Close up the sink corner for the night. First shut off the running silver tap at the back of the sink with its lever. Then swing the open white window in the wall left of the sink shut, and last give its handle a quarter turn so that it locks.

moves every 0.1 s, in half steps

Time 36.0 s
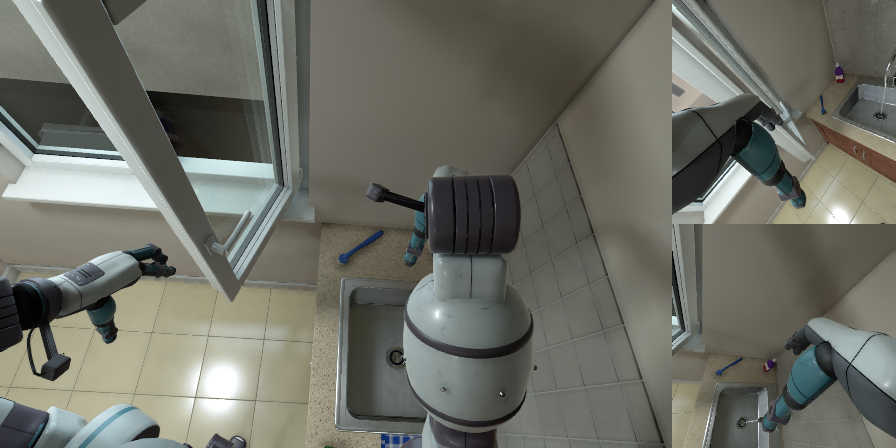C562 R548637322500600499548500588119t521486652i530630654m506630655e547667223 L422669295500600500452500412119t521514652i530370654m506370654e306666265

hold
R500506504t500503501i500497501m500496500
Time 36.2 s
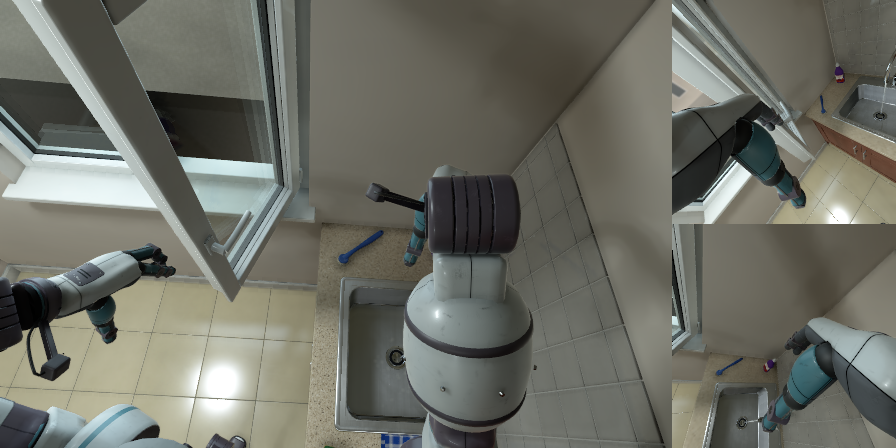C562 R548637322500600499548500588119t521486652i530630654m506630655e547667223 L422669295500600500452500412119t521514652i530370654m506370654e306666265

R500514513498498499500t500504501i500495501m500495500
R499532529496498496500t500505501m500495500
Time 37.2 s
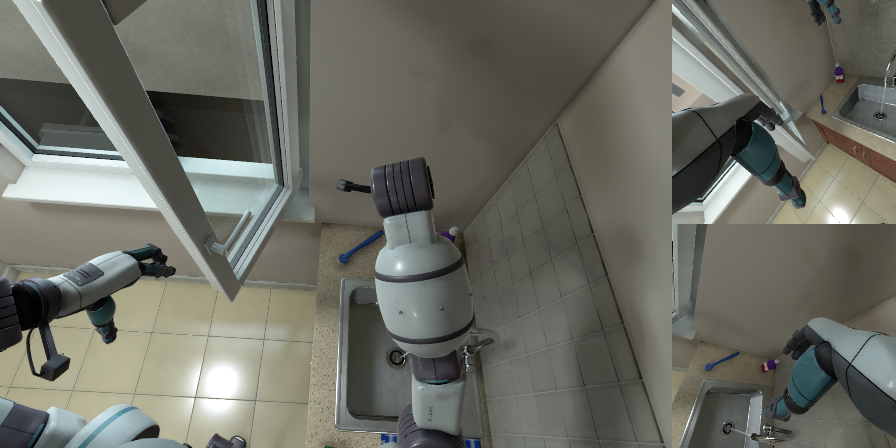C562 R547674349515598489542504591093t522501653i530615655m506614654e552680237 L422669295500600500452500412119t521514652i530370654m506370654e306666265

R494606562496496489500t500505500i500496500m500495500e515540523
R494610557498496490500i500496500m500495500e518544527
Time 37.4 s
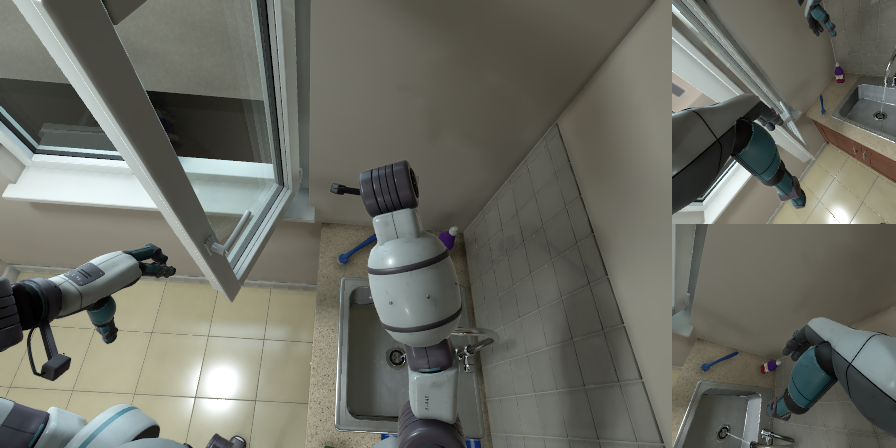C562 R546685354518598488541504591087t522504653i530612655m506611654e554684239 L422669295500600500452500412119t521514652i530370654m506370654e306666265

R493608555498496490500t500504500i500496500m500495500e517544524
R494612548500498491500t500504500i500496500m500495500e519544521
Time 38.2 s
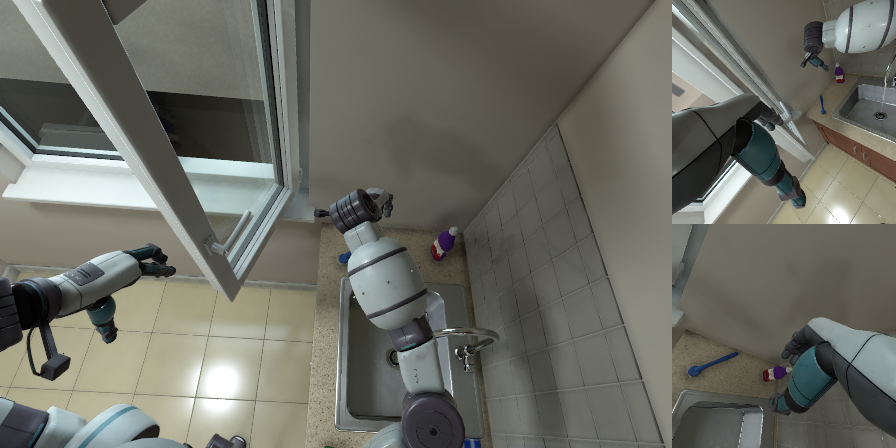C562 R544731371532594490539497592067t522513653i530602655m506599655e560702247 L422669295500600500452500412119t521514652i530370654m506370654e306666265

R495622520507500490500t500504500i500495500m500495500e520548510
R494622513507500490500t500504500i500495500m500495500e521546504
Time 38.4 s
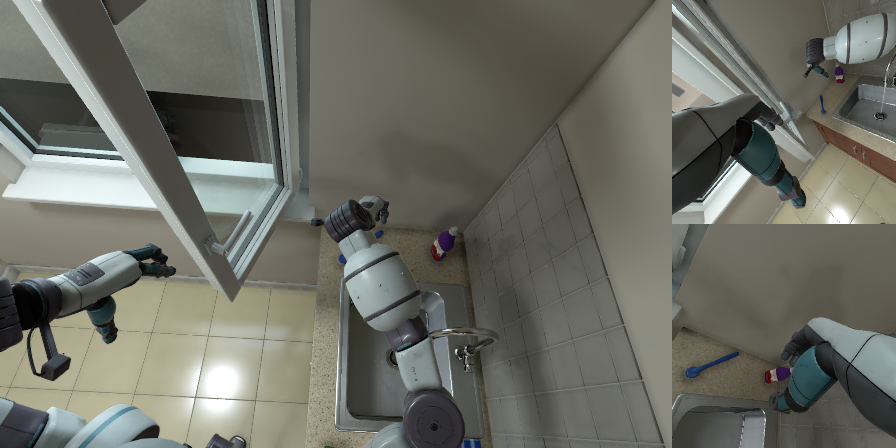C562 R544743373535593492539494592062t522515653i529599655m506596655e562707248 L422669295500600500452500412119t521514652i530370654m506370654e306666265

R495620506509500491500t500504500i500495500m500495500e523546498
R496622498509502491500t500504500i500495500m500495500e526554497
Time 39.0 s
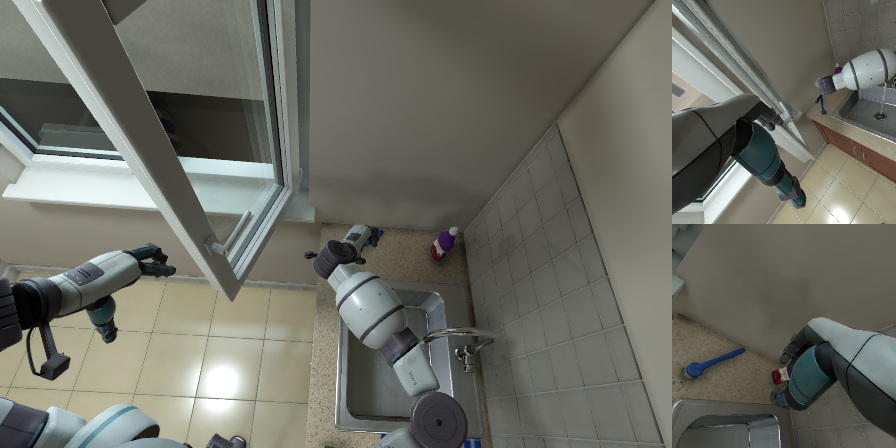C562 R544778371544590502539479590046t522522653i529589655m506587654e569721247 L422668295500600500452500412119t521514652i530370654m506370654e306666265

R503620454516502490500t500505500i500494500m500495500e530558479
R507612445519504489500t500505500i500494500m500495500e535560470
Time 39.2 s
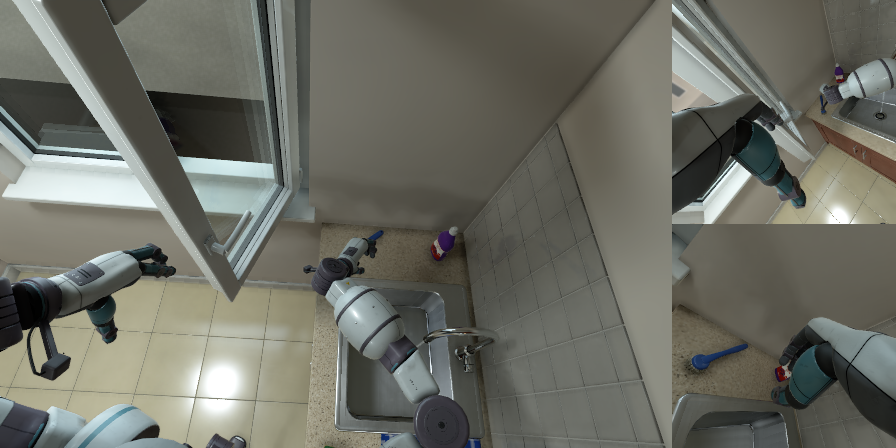C562 R544790366548588507539472588039t522525653i529586655m506584655e573727245 L422669295500600500452500412119t521514652i530370654m506370654e306666265

R510604436519504489500t500505500i500494500m500495500e531554469
R512602426519504489500t500505500i500494500m500495500e535560461
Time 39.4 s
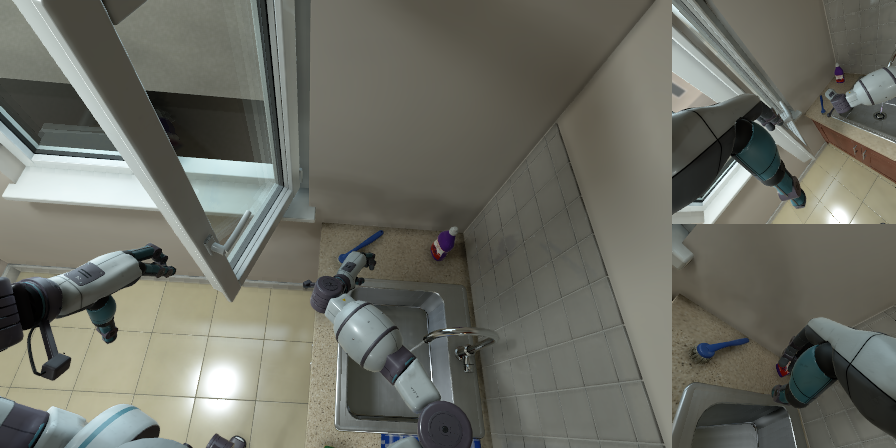C562 R545801360551585513539464585033t522528653i529582655m506581655e576733241 L422669295500600500452500412119t521514652i530370654m506370654e306666265

R514588418521506488500t500505500i500494500m500495500e532554458
R518584406521506490500t499505500i500494500m500495500e534556450
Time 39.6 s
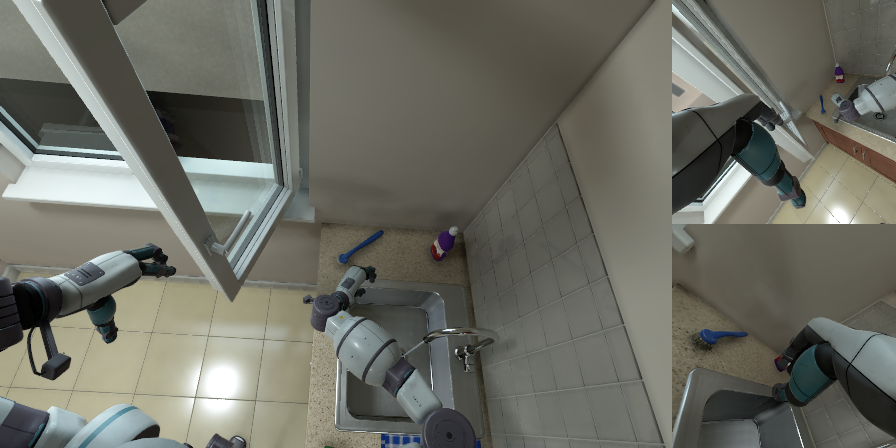C562 R547809351554582518539456581027t522531653i529578655m506578655e579739237 L422669295500600500452500412119t521514652i530370654m506370654e306666265

R522572402521506488500t499505500i500494500m500495500e536552442
R528564395521506488500t500505500i500494500m500495500e534550436
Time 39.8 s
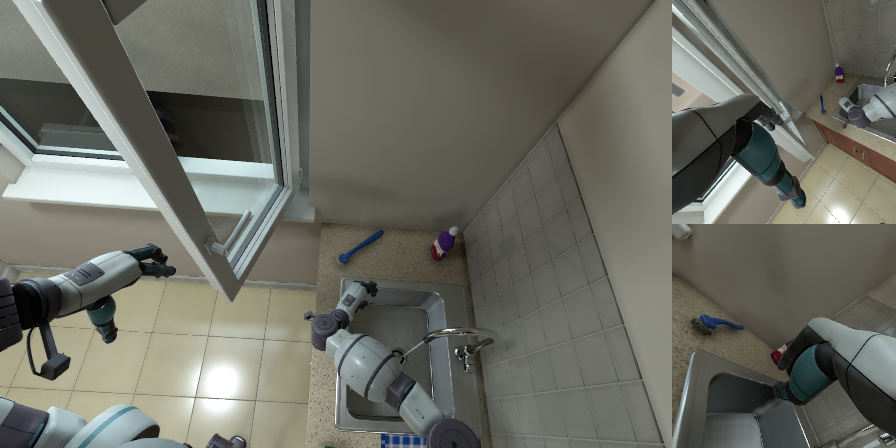C562 R549816341557578524538449577020t521534653i529575655m506575655e583744231 L422669295500600500452500412119t521514652i530370654m506370654e306666265

R532554391521508488500t500506500i500494500m500495500e531546433
R537544389521508488500t500506500i500494500m500495500e530542426
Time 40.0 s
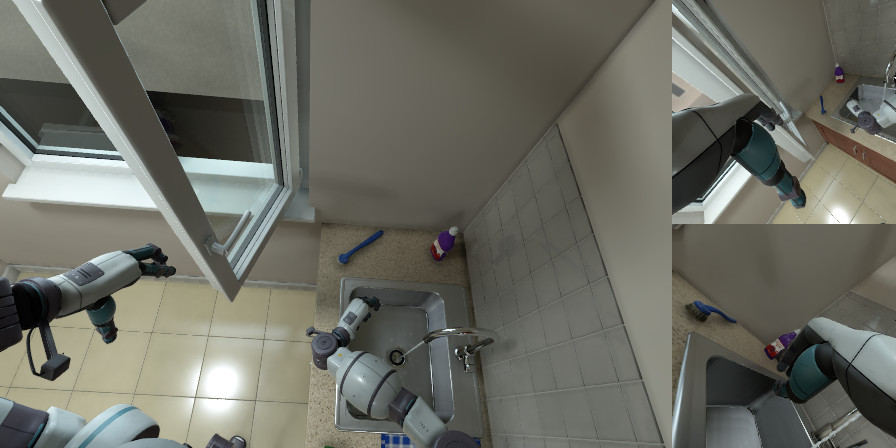C562 R552820331561574529538441572014t522537653i529571655m506572655e586749224 L422668295500600500452500412119t521514652i530370654m506370654e306666265

R541536386520508487500t500506500i500494500m500495500e528540420
R547524387520508487500t500506500i500494500m500495500
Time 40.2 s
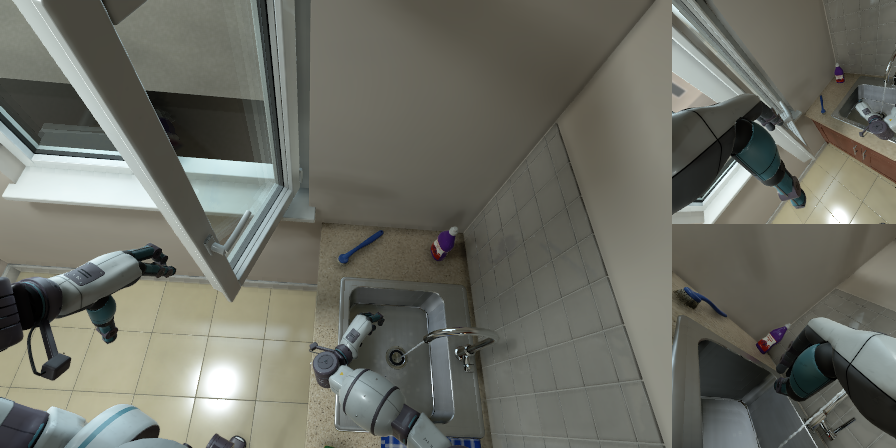C562 R556823320564569533537435566007t522541653i529568655m506569655e589753216 L422669295500600500452500412119t521514652i530370654m506370654e306666265

R552514387519508489500t500506500m500495500e527556384
R559508391517508488500t500506500e525562365
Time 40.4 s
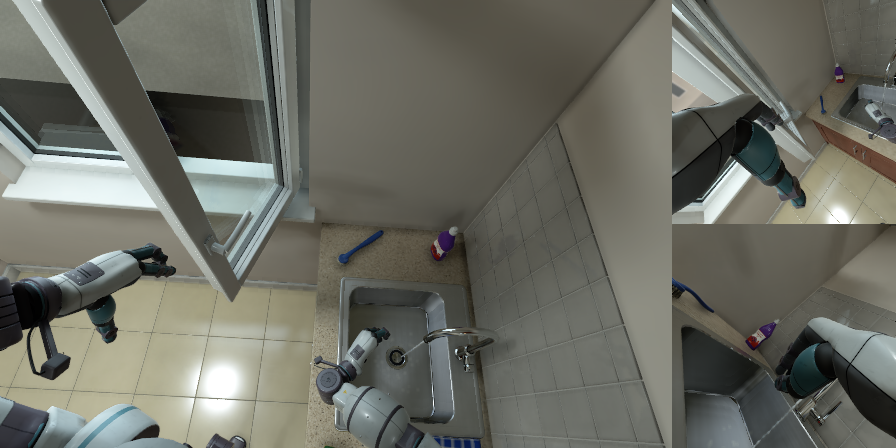C562 R561824309567565536536429561001t522544654i529565655m506566655e592757205 L422669295500600500452500412119t521514652i530370654m506370654e306666265

R565500392516510486500t500506500e518552361
R572488400516510486500t500506500e509536361
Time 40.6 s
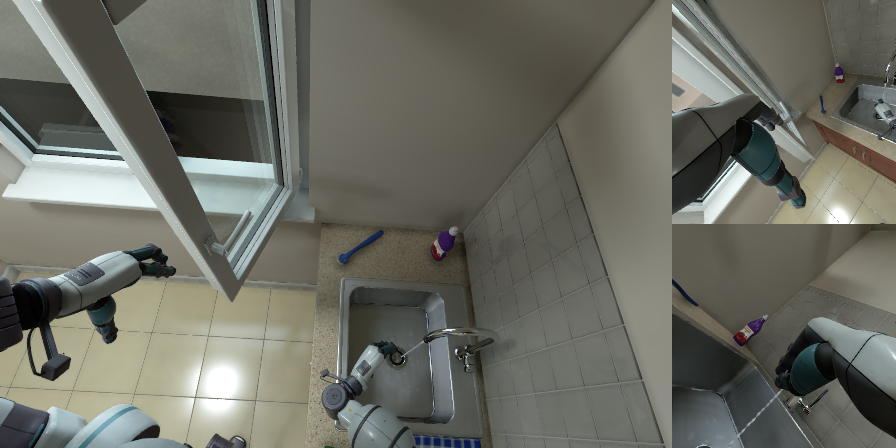C562 R568823298571560537535424555000t522547654i529565655m506564655e594763191 L423668295500600500452500412119t521514652i530370654m506370654e306666265

R578482407514510485500t500502499i500499499e502516365
R587478418512510484500t500508497i500494497m500497498e498496378
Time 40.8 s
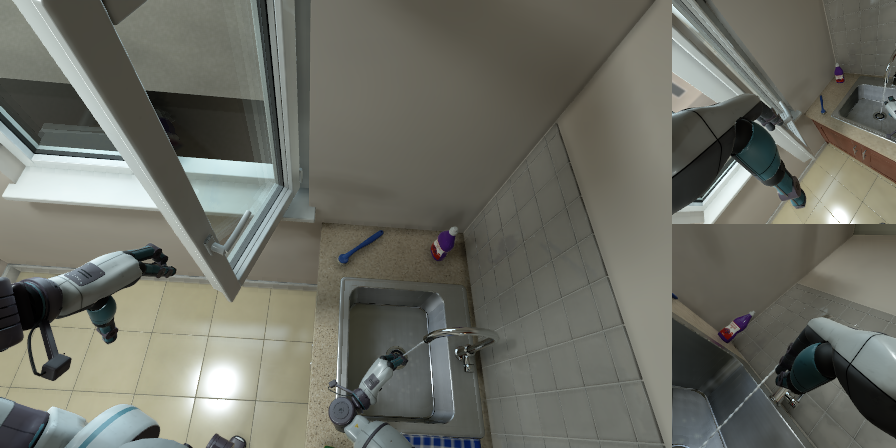C562 R576821289575555538533420551000t522549653i529565655m506564655e595765177 L422669295500600500452500412119t521514652i530370654m506370654e306666265

R596470434511510483500t501513495i500491496m500496498e494482394
R602468452508510484500t501511497i500493498e493482411
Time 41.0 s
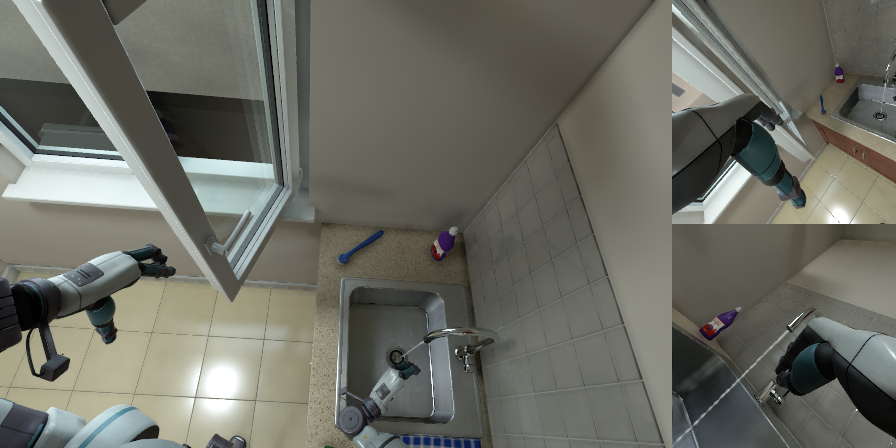C562 R585818283579549537530417547000t521551652i530564654m506562653e594763166 L422669295500600500452500412119t521514652i530370654m506370654e306666265

R605464474505510485500t500502500i500498500m500501501e493482434
R598466495504510488500e495484462
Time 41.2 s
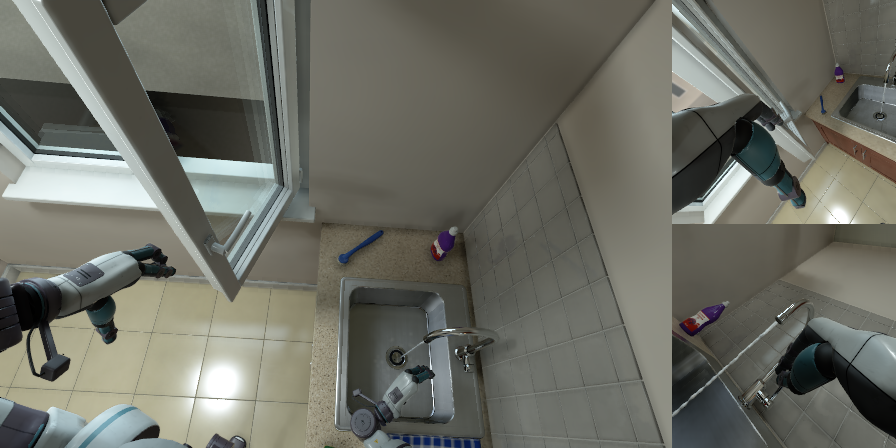C562 R596814281582545536527415544000t521550653i530565655m506562654e593761159 L422669295500600500452500412119t521514652i530370654m506370654e306666265

R581472511501508489500t500501499i500498499e499486488
R559482516499506493500e501490503
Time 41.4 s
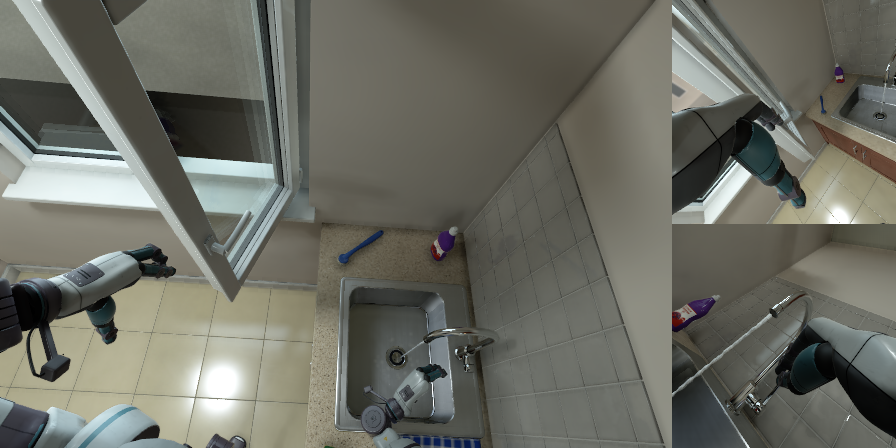C562 R604812282584542533526414543000t521549653i530564655m506563654e593760157 L422669295500600500452500412119t521514652i530370654m506370654e306666265

R538490514498504495500e501498507
R520494510
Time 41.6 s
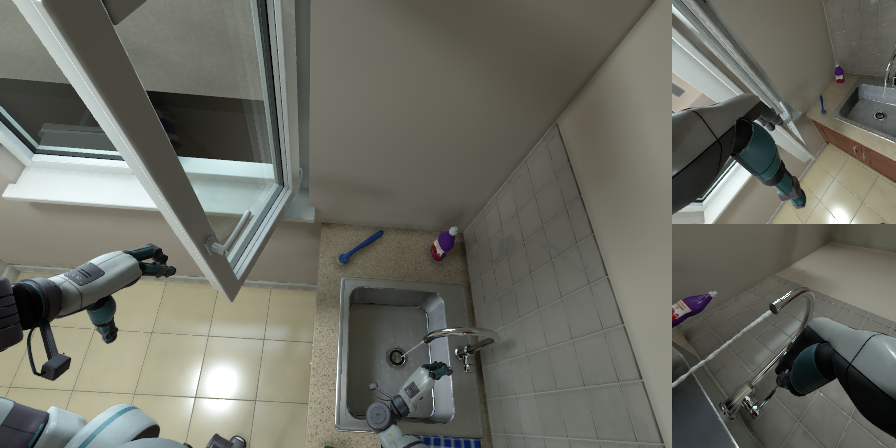C562 R607810283585541532525413543000t521549653i530564655m506563654e593759157 L422669295500600500452500412119t521514652i530370654m506370654e306666265

hold
hold
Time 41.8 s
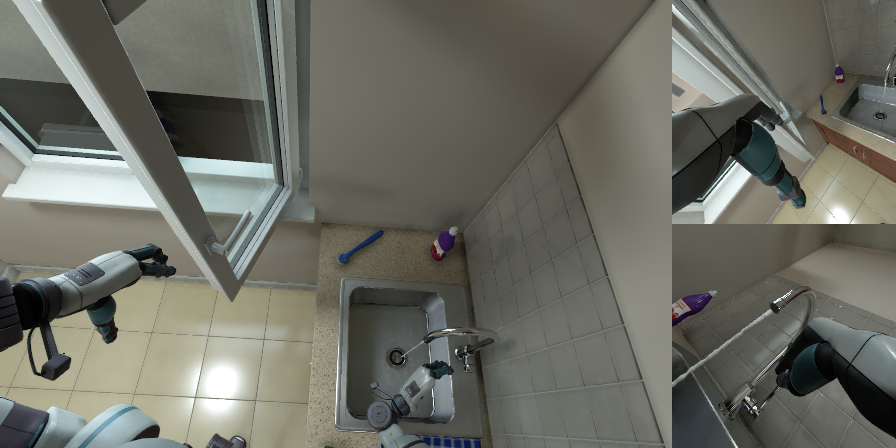C562 R608811284585541532525413543000t521549653i530564655m506563654e593760158 L422669295500600500452500412119t521514652i530370654m506370654e306666265

Rt501503500i500497499
hold
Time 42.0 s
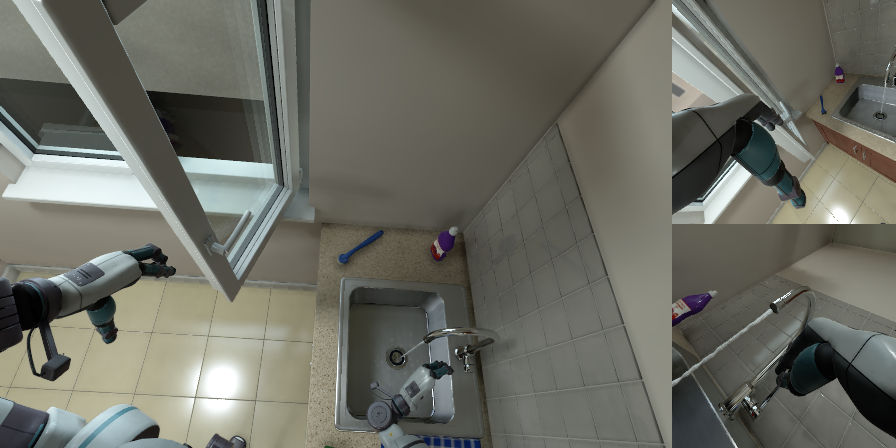C562 R608811284585541532525413543000t521549653i530564655m506563654e593760158 L422669295500600500452500412119t521514652i530370654m506370654e306666265

R502502501 L502502501t500498501i500502501m500502500
R513510502 L509506500504502500500t500495501i500505501m500506500
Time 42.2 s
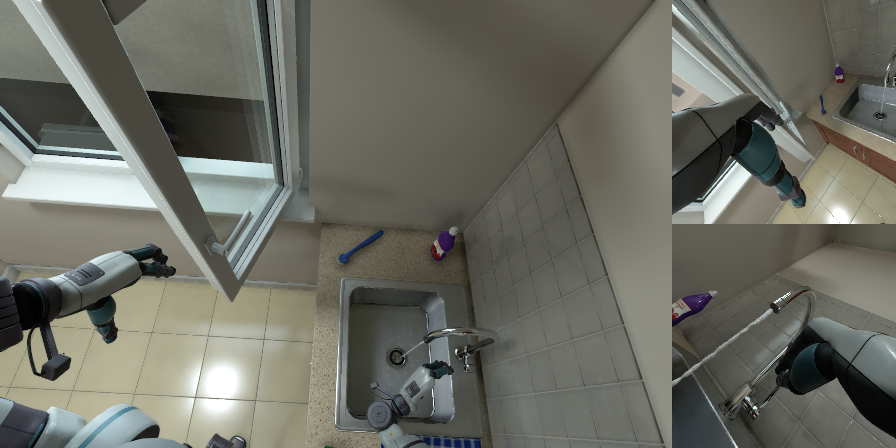C562 R608811284585541532525413543000t521550653i530564655m506563654e593760158 L423669295500600500452500412119t521512652i530372654m506371654e306666265

R529518505 L521510502509504500500t500492501i500508501m500509500
R554526509 L539518506517508502500t500490501i500510500m500510500
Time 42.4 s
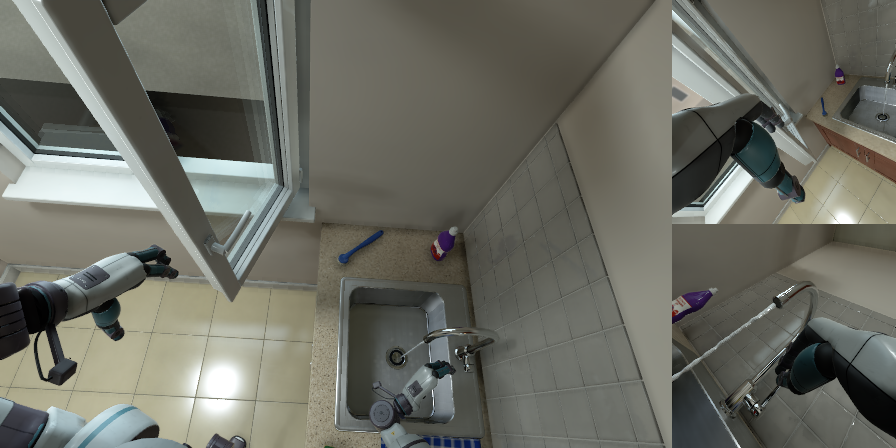C562 R611813284586541532525413543000t521550653i530564655m506563654e593760158 L425670295500600504450504413109t522507653i530378655m506377654e307666265

R572526509 L555526514523510503500t500489500i500510500m500511500
R572512503 L565532526531510504500t500489500i500510500m500511500
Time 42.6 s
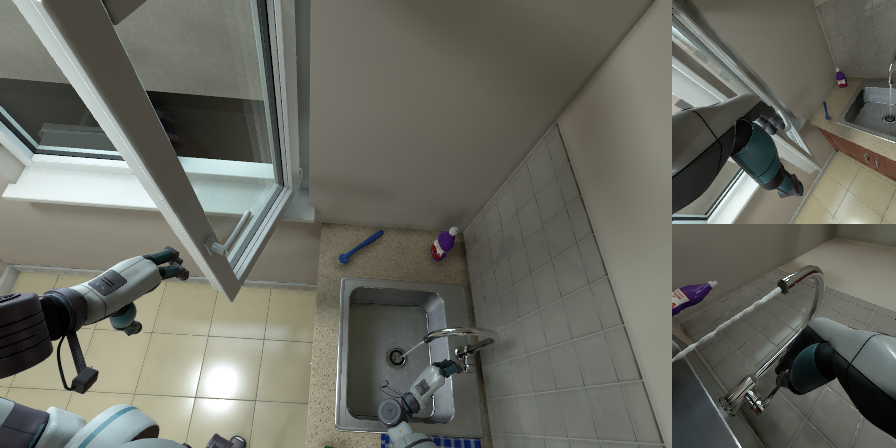C562 R619816285586541532525413543000t521550653i530564655m506563654e593761158 L431673297499599513447510416095t522500653i530384655m506384654e309664265

R561496499 L564532537537508503500t500489500i500510500m500511500
R546486498 L557528546538506503500t500489500i500511500m500511500
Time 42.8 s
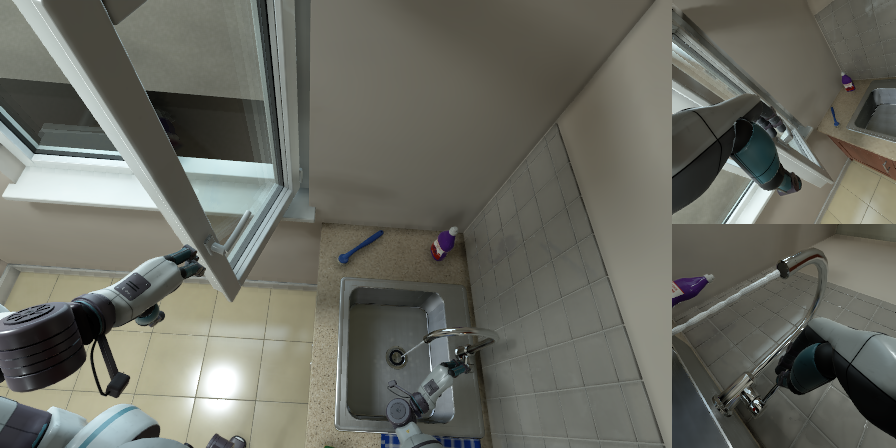C562 R625815285586541532525413543000t521550653i530564655m506563654e593760156 L437676302498597525445520419082t522493653i530391655m506391654e311662265

R537490498e499490493 L548524555538504503500t500489500i500511500m500511500
R537494498 L544522569538500503500t500490500i500511500m500511500
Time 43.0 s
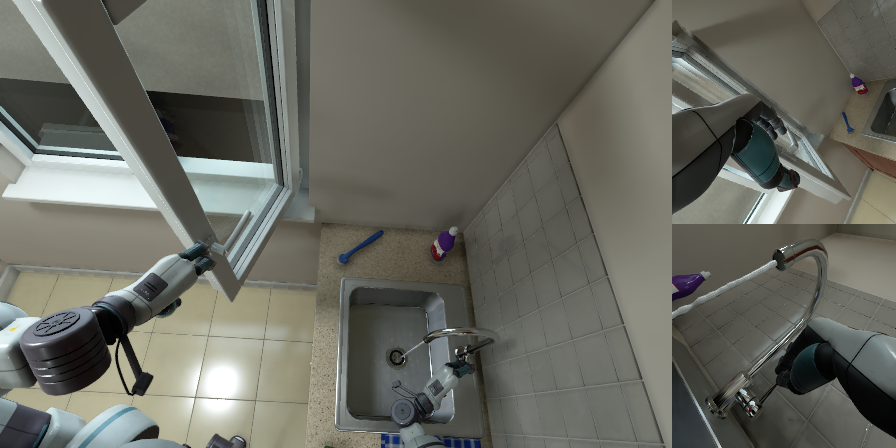C562 R628814285586540532525413543000t521549653i530564655m506562654e593759155 L442678308497593538444529423069t522487653i530398655m506397654e314659264

R538498499 L542520577538498505500t500490500i500511500m500511500e533482514
R537500498 L536518576535494506500t500491500i500511500m500511500e538488537
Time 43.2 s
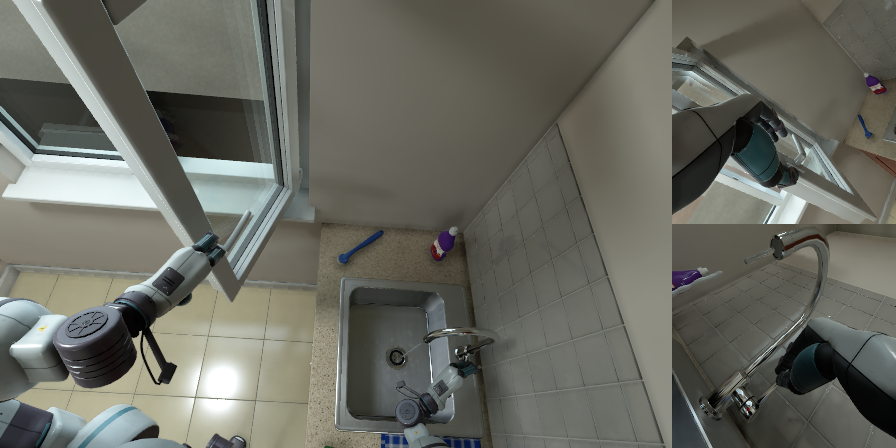C562 R631813285586540532525413543000t521549653i530564655m506562654e593759155 L446679316494587549444538426056t522481653i530405655m506404654e318657265

R534500499 L529514568529492505500t500491500i500505500m500505500e537492543
R525502499i500498499 L519512552521492504500t500498500i500504500m500505500e530496535
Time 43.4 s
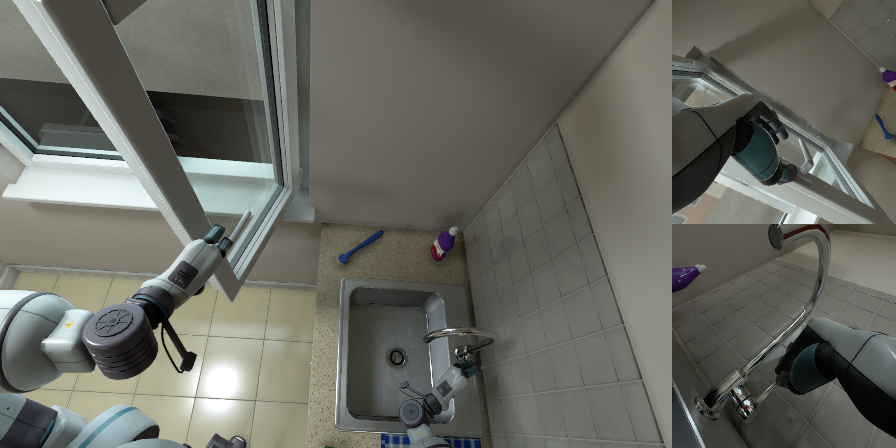C562 R633813285586540532524413543000t521549653i530564655m507559652e592758154 L448680323491582556446543428047t522476653i530409655m506408654e322656270

R522502500 L513506533514496503500t500497500i500502500e520498523
Lt500500499i500503500m500501500e509502513
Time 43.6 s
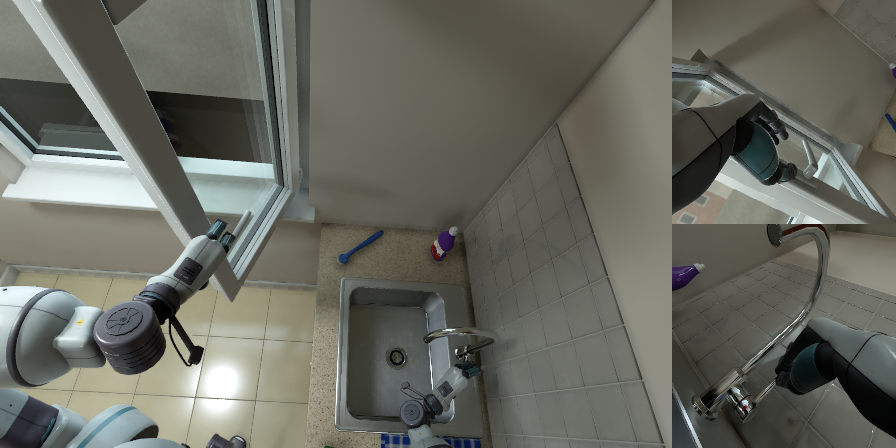C562 R634813284586540532524413543000t522549654i530564654m507557651e592758154 L448681326490580559446546429045t522476653i530410655m506411654e324656272

Lt500492499i500506499m500502499
Rt501509497i499494498m499504502 L505502503t500498500i500500499m499500500
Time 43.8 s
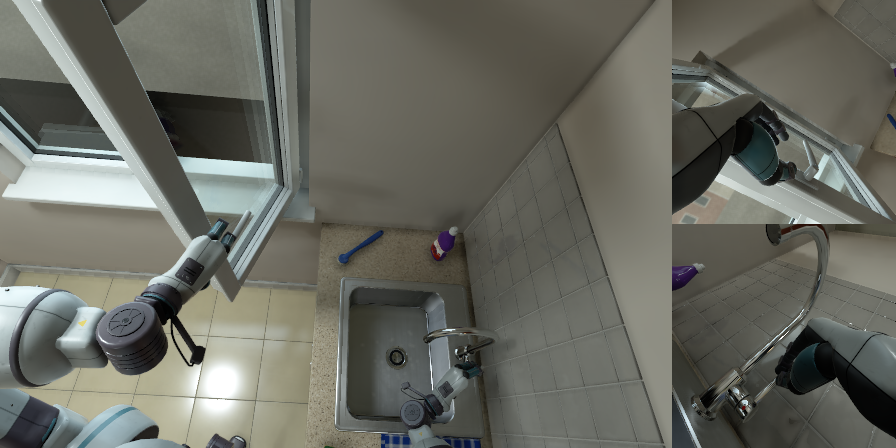C562 R634813284586540533524413543000t522549654i531564655m507557651e592759154 L449681325490580560446546430040t522472653i530413654m506411654e324656273

Rt502519493i499487495m500501500 Lt500496500i500502500m500502500
Rt503528488i498482492m500498499 Lt500502501i500497501m500500501
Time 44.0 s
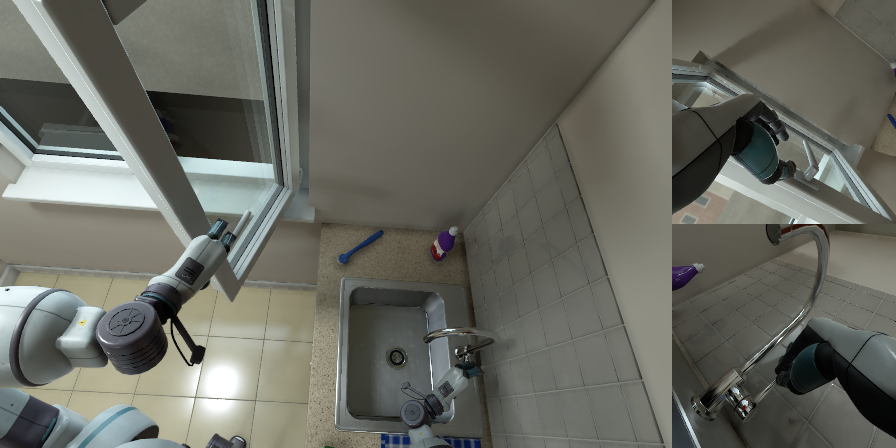C562 R634813284586540533524413543000t522550653i531563654m506556651e592759154 L449681326490580560446546430039t522472653i530413654m506411654e324656273

Rt503526489m500499499
Li500498500m500499500
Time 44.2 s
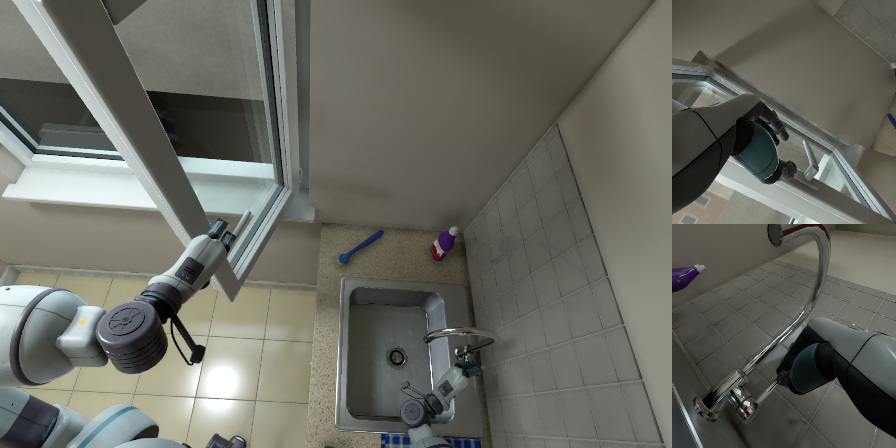C562 R634813285585540533524413543000t521551653i527565655m506555650e592759154 L449681326490580560446546430041t522473654i530411655m506411655e324657273

R516502499t503522491i501480493m500500501 L508500502
Rt503518493i502483494m500501501 L509500500
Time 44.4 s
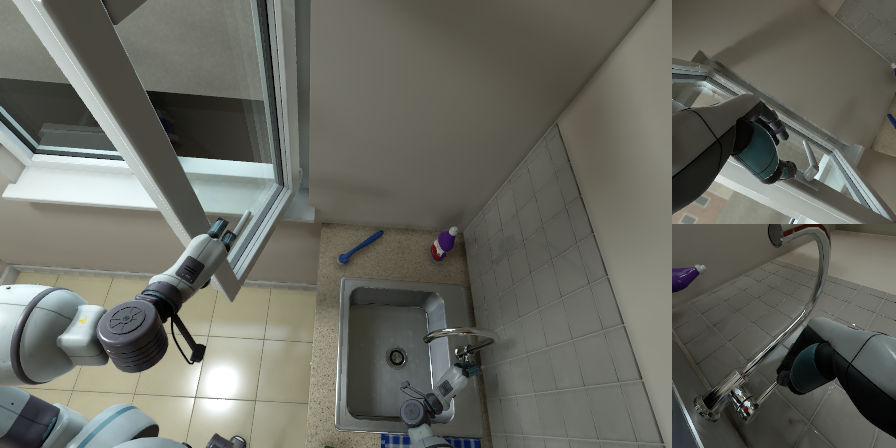C562 R634813285585540533524413543000t521551653i527564655m506554650e592759154 L449681326490580560446546430042t522473654i530411655m506411655e324656273

Rt502511496i502491496m500506502
Rt501504499i502499499m500509504
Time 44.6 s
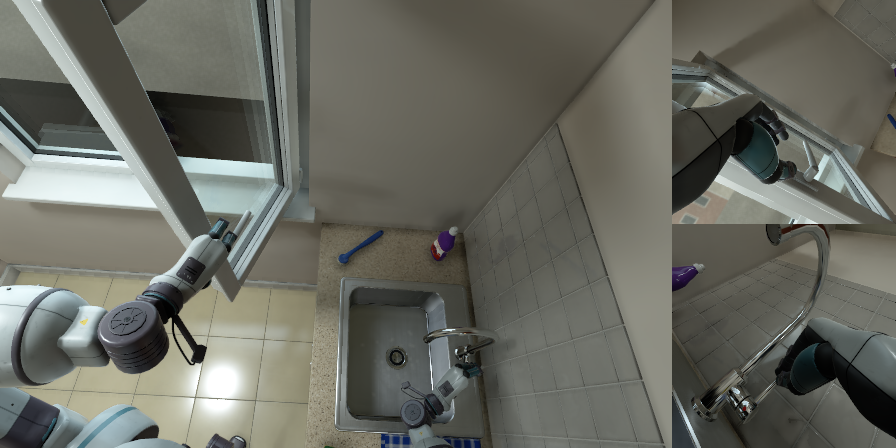C562 R634813284585540533525413543000t522550653i529563655m506555650e592758154 L449681326490580560446546430042t522473654i530411655m506411654e325656273

Rt501515495i500489496m500503502
hold
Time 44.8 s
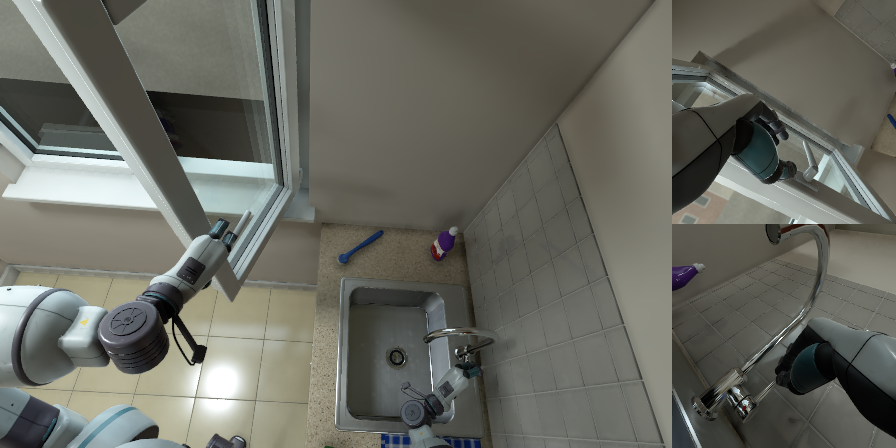C562 R634813284586540533525413543000t522550653i530563655m507556651e592758154 L449681326490580560446546430042t522473654i530411655m506411654e325656273

R507502504t501513495i499491496m500504502
R491502504t500507498i499497498m499507503
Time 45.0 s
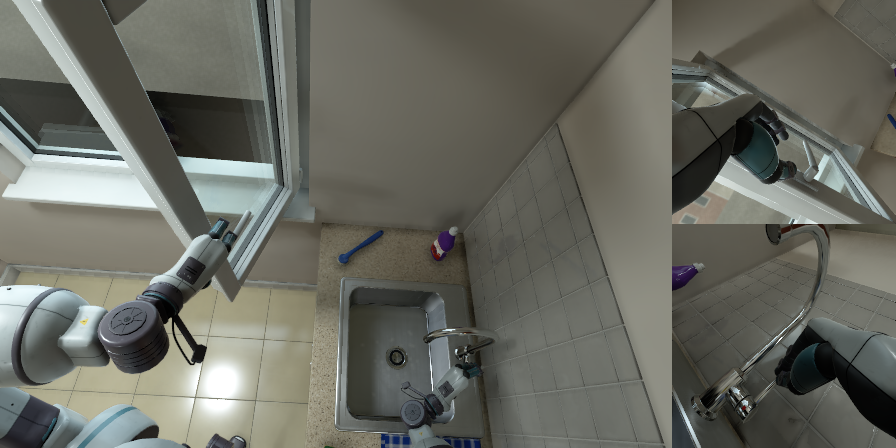C562 R634813284586540532525413543000t522549653i530562655m507556651e592758154 L449681326490580560446546430042t522473654i530411655m506411654e325656273

R463500502t500507498
R426492497t501509497i500497498m500505502
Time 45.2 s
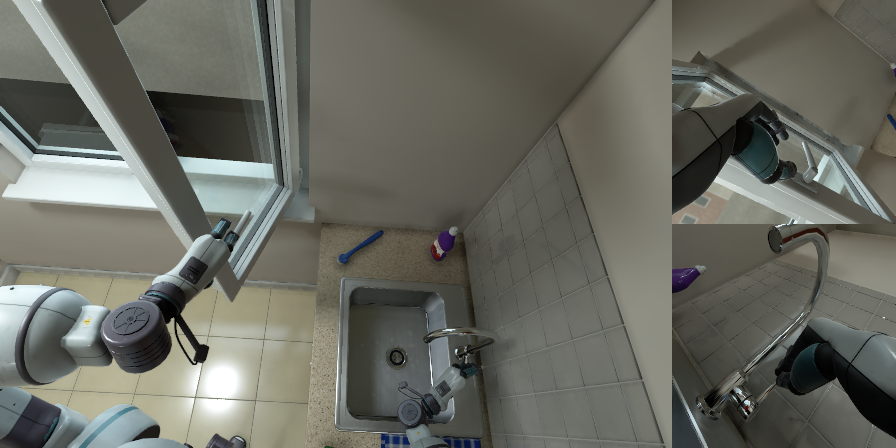C562 R630813284585541532525413543000t521548653i530561654m506561653e592759154 L450681326490580560446546430042t522473654i530411655m506411654e325656273

R397482487t502511497i500496498
R385472474t502513496i500496497m500499499e498494490
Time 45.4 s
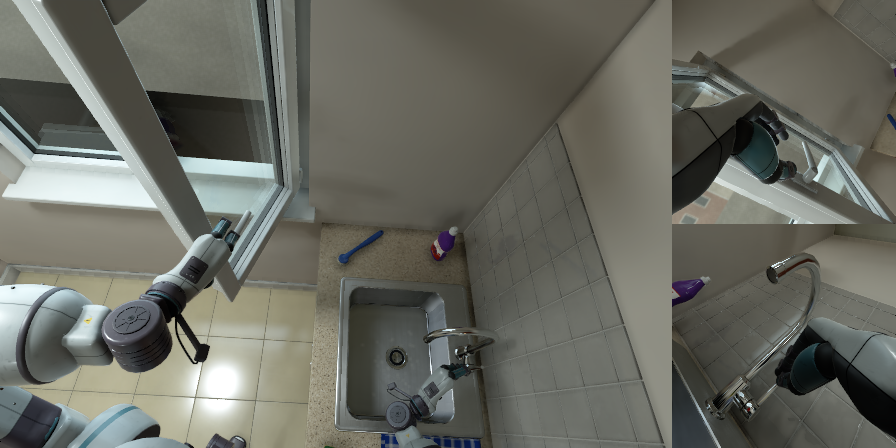C562 R619811283585541532525413543000t521549653i530561654m506562653e592759153 L450681326490580560446546429042t522473654i530411655m506411654e325656273

R391466464t502514495i499494497
R401460457t502513496i499494497
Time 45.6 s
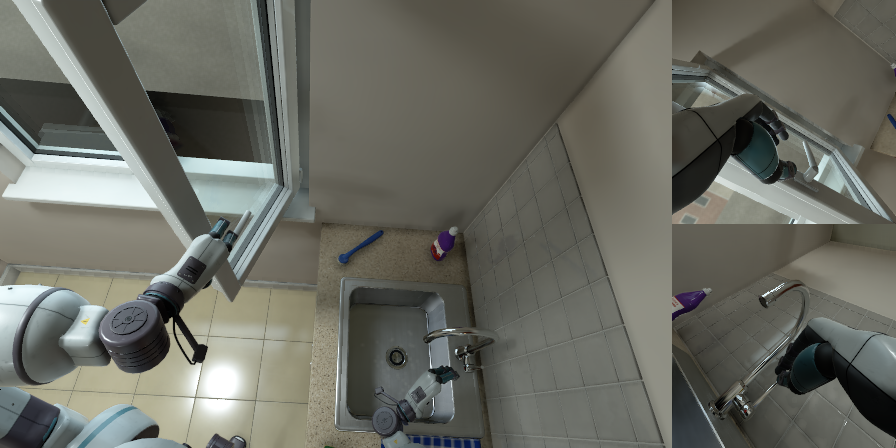C562 R609807279585541532525413543000t520552652i530564655m506562653e592758151 L449681326490580560446546430042t522473654i530411655m506411654e325656273

R419466457t503520492i499487494m501496498
R440472468t503518493i499487494
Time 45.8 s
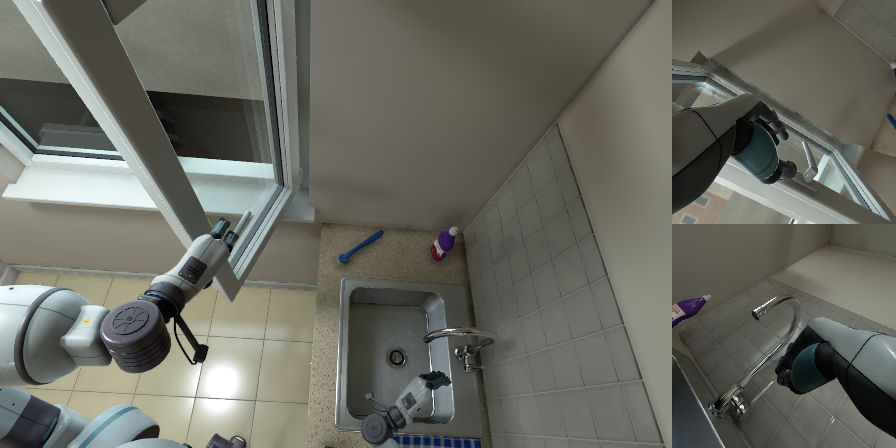C562 R601804275585541532525413543000t520552652i530564655m506562653e591758148 L450681326490580560446546430042t522473654i530411655m506411654e325656273

R465482480t502510497i500492497m500498500
Rt501502499i500498499m499501501
